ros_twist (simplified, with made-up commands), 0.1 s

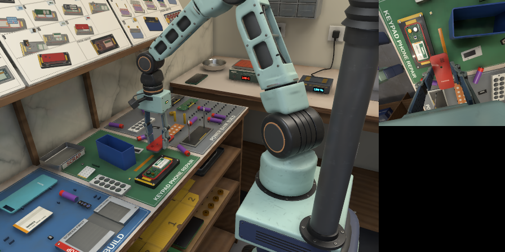R 483 -84 65, 0 1 -100, 100 1 0, 49. Base. Camera -89 671 623, 45 -76 -47, -87 -49 -4

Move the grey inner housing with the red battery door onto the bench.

twist: {linear: {x: 0.055, y: -0.099, z: 0.001}, angular: {x: 0.00, y: 0.00, z: 0.00}}
gripper: {position: 0.040}
cmd_vel: {linear: {x: 0.000, y: 0.000}, angular: {z: 0.00}}
